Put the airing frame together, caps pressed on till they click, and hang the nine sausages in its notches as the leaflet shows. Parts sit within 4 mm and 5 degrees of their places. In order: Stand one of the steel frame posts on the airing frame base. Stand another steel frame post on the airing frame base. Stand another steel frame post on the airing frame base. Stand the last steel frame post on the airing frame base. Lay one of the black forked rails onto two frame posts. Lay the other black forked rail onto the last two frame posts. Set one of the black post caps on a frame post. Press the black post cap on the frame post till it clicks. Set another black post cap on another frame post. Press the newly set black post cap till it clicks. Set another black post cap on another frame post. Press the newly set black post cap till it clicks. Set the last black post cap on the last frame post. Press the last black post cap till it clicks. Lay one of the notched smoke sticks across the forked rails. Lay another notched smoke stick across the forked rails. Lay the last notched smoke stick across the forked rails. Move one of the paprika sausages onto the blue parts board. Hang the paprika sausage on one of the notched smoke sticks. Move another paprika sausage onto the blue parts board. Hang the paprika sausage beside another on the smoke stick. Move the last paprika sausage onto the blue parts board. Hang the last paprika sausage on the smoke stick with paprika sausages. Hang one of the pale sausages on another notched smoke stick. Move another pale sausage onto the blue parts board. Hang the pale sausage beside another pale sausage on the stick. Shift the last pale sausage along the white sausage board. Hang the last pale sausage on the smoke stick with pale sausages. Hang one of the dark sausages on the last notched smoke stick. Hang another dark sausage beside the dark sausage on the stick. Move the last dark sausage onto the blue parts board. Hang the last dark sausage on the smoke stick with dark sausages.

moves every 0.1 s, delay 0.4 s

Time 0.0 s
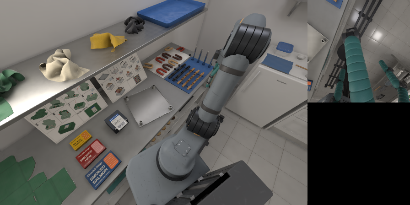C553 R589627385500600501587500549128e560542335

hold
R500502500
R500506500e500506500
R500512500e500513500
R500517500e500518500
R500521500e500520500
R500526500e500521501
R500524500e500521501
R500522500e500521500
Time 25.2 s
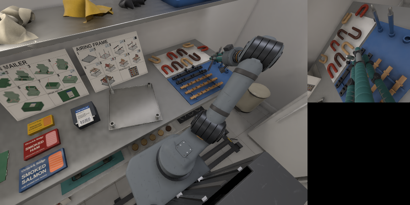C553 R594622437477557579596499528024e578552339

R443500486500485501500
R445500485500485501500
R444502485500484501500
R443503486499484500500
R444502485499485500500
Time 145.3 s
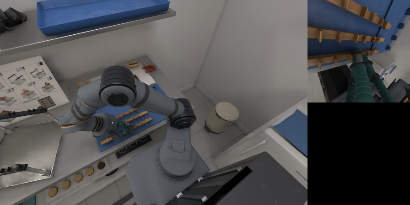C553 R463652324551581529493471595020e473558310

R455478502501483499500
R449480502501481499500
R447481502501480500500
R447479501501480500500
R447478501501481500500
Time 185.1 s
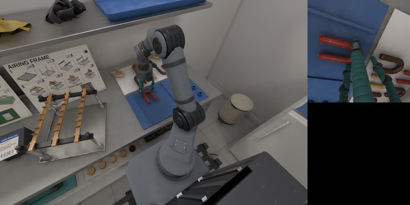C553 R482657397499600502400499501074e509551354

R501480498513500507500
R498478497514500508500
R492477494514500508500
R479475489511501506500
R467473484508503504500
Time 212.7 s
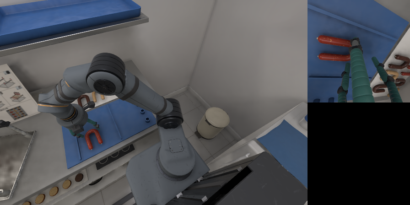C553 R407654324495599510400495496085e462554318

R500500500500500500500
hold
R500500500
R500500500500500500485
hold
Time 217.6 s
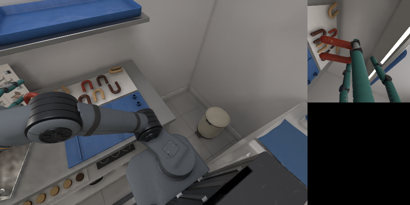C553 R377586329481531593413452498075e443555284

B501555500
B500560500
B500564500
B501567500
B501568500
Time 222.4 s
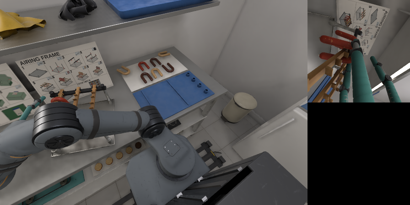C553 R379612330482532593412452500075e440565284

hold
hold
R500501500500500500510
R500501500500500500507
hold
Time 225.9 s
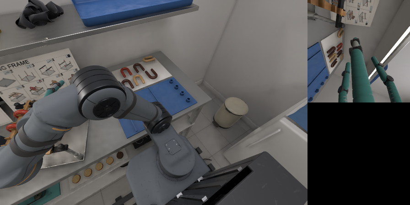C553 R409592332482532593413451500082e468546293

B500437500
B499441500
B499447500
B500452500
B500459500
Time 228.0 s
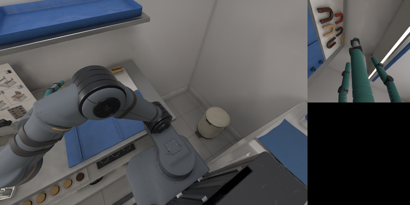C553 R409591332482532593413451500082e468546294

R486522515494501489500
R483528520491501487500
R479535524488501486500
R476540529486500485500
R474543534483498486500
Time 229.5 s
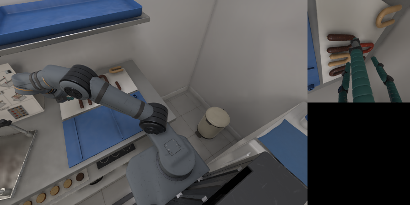C553 R376641384494584555400491502082e437570329

R498501547502497509500
R499500536502498507500
R500499522502499505500e506502511
R500499510e503498504
hold
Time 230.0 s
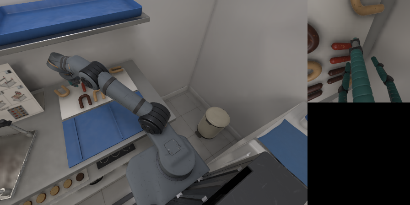C553 R371646415476583550403475495082e440581348

R499500500
hold
hold
R499504499
R498512498
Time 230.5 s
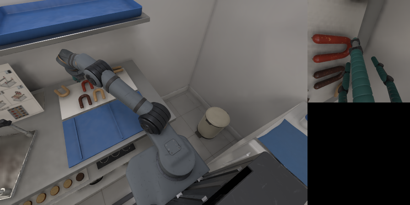C553 R371646421472581552405471494082e441582351

R497517498
R497517498
R498512498
hold
hold
R500502501500499500490
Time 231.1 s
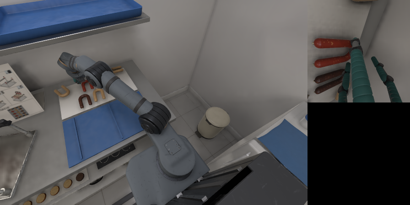C553 R370652421472581552405471494082e440585351

hold
hold
hold
hold
R501501501
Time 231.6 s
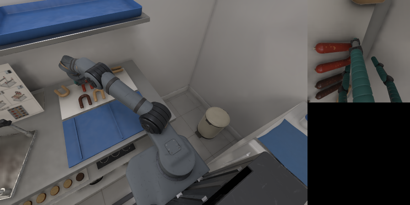C553 R370653420471581551405470493080e440585351

R501496501
R502488499500501499494
R505479490
R510477479500500500500
R516481467
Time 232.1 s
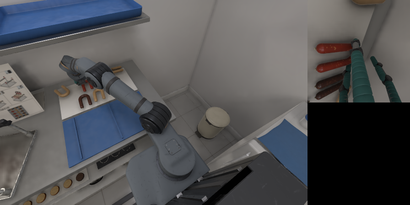C553 R370653420471581551405470493076e441584351

R520488458
R521494451
R521498448
R520500447
R520501448e520484475
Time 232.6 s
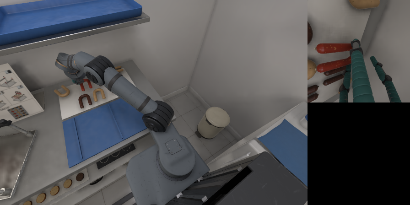C553 R374644412471580552405470493075e446573346

R520502447e518487475
R521502447e516489475
R520503448
R520504448
R520505448
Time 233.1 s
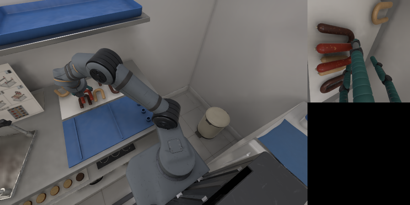C553 R385642384470580552405470493075e459559332

R519505448
R518505450
R517505455
R513504466
R508503478500500499500
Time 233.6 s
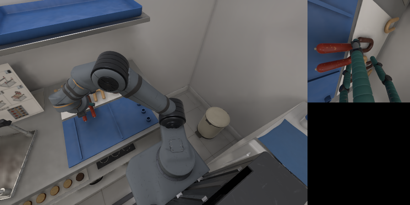C553 R396644354470580552405470493075e468553318

R503502489
hold
hold
hold
R500504500
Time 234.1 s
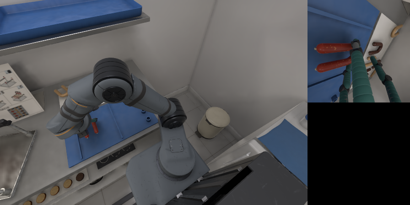C553 R404646333471580552405470493075e471551307

R501508500
R500511500
R500513500
R500512500
R500508500
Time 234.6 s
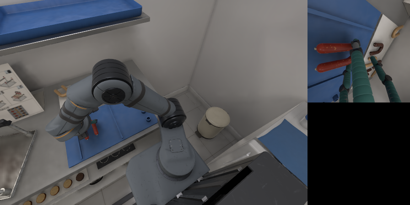C553 R404648333471581552405471493075e470552307

R501504499
hold
hold
hold
R499500500500500500510
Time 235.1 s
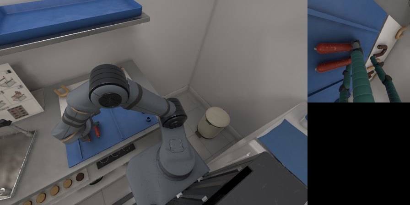C553 R404653333471581552405470493075e468554306

hold
R500500500
hold
R500500500499500499500
R500499501496500497500
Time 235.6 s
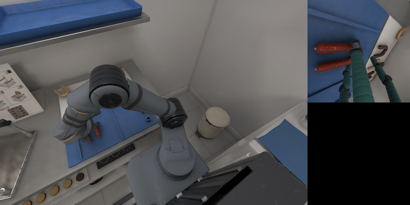C553 R404653332471581552405470493080e468554306

R499497501492500495500
R499497502488500493500
R499497502485500492500
R499500502483501491500
R498503502483500490500
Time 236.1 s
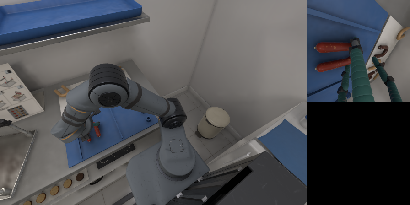C553 R404653333474584548404473494085e467553309

R498507502483500491500
R499510502483500491500
R499510501486500493500
R499508500489500495500
R499504500
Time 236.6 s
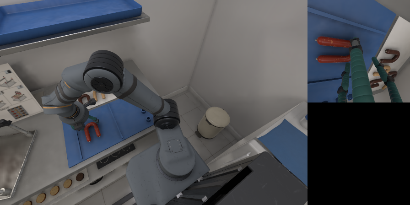C553 R403653334489597521401489500085e461552319

hold
R501500500500499500500
hold
hold
R500500500500501500485
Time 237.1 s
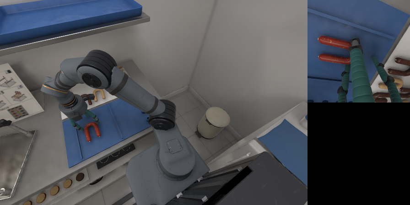C553 R403657334499600501400499502085e455556325

R500500500
hold
hold
hold
R500499500501499501500
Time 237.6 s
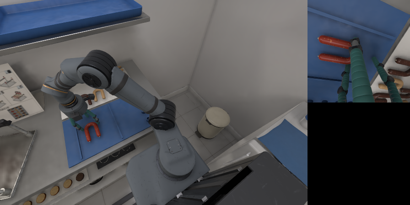C553 R403657334499600501400499502084e455556325

R499494500503499502500
R500488500506499503500
R500483500511499506495
R500479499515499508500e522489483
R499477497516500508500e519489481
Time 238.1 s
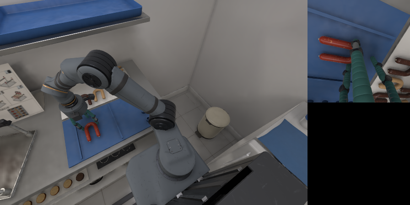C553 R403656334498600502400498501075e457555324

R495476494516502508500e513489479
R485472487516504507500e502495476
R476466482517506506500
R471463478518506506500
R469461477518506506500
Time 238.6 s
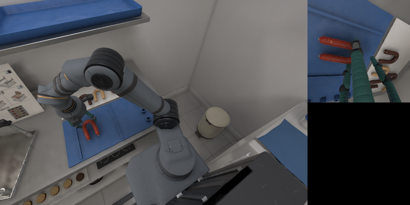C553 R402647334486596523401486499075e465550317

R469460477518506506500
R469460477518506506500
R469460477519506507500
R469460477519506507500
R469460476519506507500
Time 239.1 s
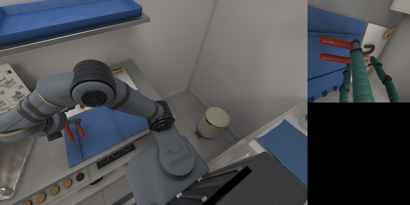C553 R390629324479582553404474502075e460550302

R470460476519506506500
R470460475519506506500
R471461476518506506500
R477469480515504505500
R484479486511503504500
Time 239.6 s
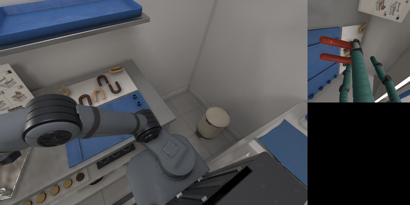C553 R372604310478554581408460502075e438557275

R492489494507502502500
hold
hold
R501500501
hold
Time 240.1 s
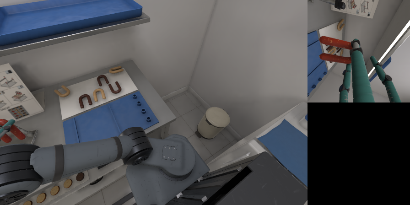C553 R360587300482530594412452499075e425567257

hold
B500503500
B501510500
B501520500
B500531500
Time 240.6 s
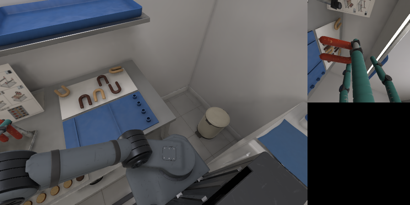C553 R360587300482529594412452498075e425567257

B500541500
B500549500
B501555500
B501560500
B500564500
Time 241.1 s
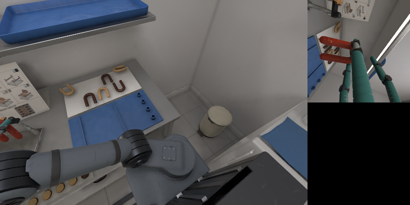C553 R359587300482529594412452498075e425567257

B500565500
B501565500
B501562500
B500558500
B501554500
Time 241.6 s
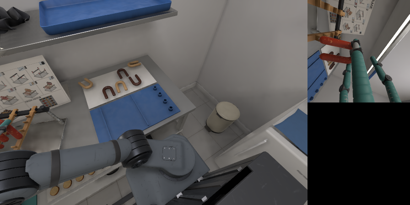C553 R360587300482529594412452498075e428567259

B501546500
B500538500
B500529500
R502498500 B500519500
B500508500
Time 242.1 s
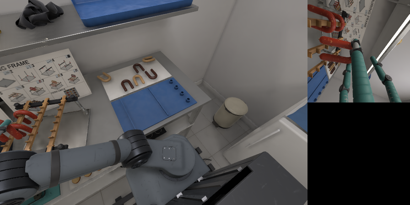C553 R360587300482529594412452498075e426567257

hold
hold
hold
hold
hold
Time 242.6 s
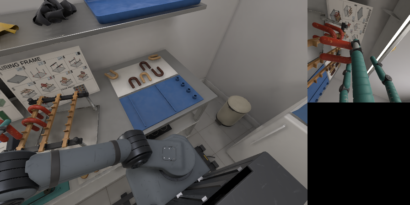C553 R360587300483529594412452498075e425567257

hold
R500504500
R500510500499500500500
R499521500
R499530500499499500500
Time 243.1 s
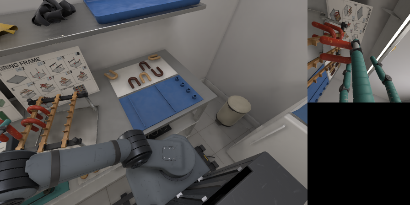C553 R360587300482529594412452498075e425567257

R500537499
R501539499
R501531499
R500520499
R500510500
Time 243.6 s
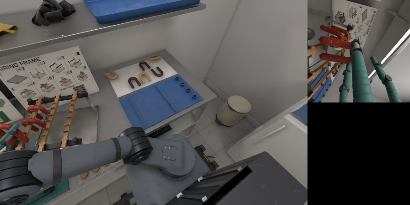C553 R359598300482529594412452498075e425569258

hold
hold
R500499499499500500500
hold
hold
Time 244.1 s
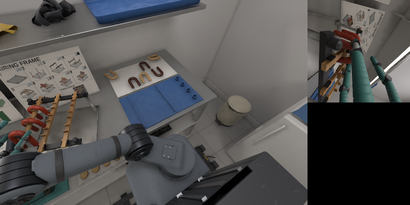C553 R359610300482530594412452498075e423575258

hold
hold
R501500500
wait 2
R500499500
hold
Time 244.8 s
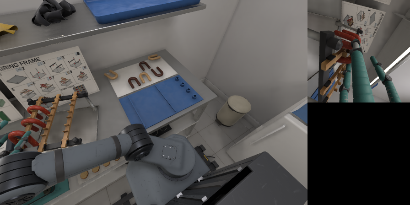C553 R359610300482531593412452499075e423574258

hold
R501502500
R501505500500501500500
R501509501
R501511501
R500509501
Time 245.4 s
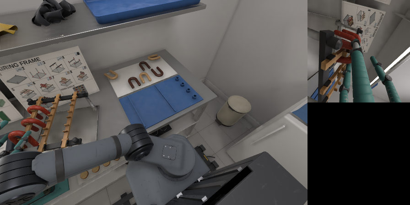C553 R360610300482531593412452499075e423574259

R500506502500500501500
hold
R500501501
hold
hold
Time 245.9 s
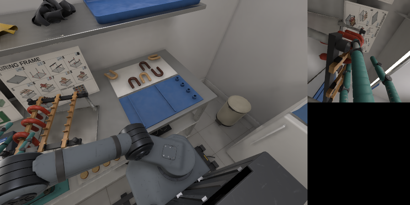C553 R360614300482531594412452499075e423577259

R500500500500500500510e500503501
R500500500500500500507e500503501
Re499502500
R501500499
R501496496
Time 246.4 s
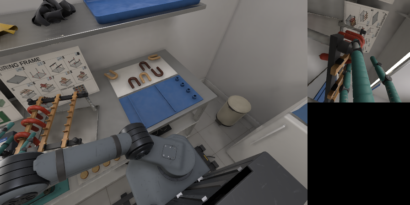C553 R360615301482531594413451499075e423577259

R503490492
R511482491
R522476494
R534473502
R543472508
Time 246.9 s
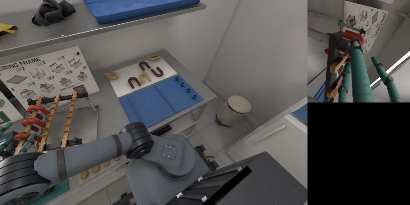C553 R361613299482531594413451499082e423576258

R547471511
R545473511
R536479509
R524486506
R512493503
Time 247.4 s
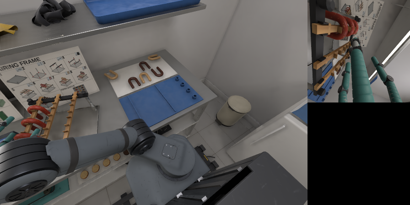C553 R377600299481531593413451498082e435563262

hold
hold
hold
R489505498500501499500
R475511495499500499500
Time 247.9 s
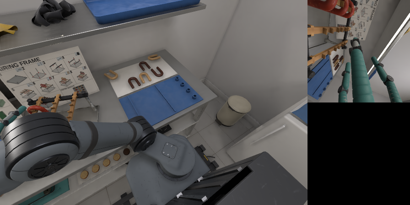C553 R391591302481531593413451499082e448551269

R461517492497500499500e472523488
R454520490497500498500e466531485
R453522491497499499500
R457523491497498499500
R468525495
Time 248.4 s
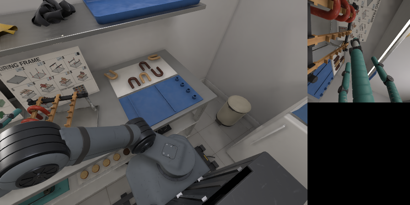C553 R383595301483532593412452501082e443554266

R479525500
R489522506
R494517510
R497512510
R498509508
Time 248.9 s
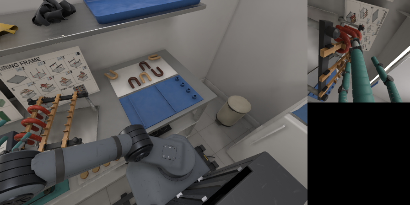C553 R361609298485537592411455503082e424573258

hold
hold
R500500500
hold
R500500500499500500490
